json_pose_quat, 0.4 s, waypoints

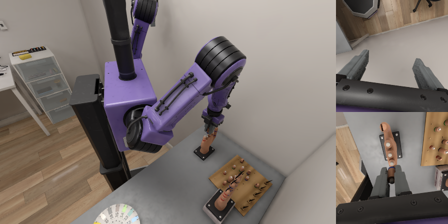R 411 -102 207, 0 0 -100, 42 -91 0, 16. L 250 499 598, 0 0 -100, 0 100 0, 94. Base. Camera 45 -566 816, 22 72 -66, 96 -28 1
{"right": {"position": [0.411, -0.102, 0.207], "rotation": [0.001, -0.977, -0.214, 0.002], "gripper": 0.016}, "left": {"position": [0.250, 0.499, 0.598], "rotation": [0.000, 0.000, 1.000, 0.000], "gripper": 0.094}, "base": [0.000, 0.000, 0.000]}

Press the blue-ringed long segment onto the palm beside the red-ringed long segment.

{"right": {"position": [0.410, -0.102, 0.199], "gripper": 0.000}, "left": {"position": [0.250, 0.500, 0.598]}}
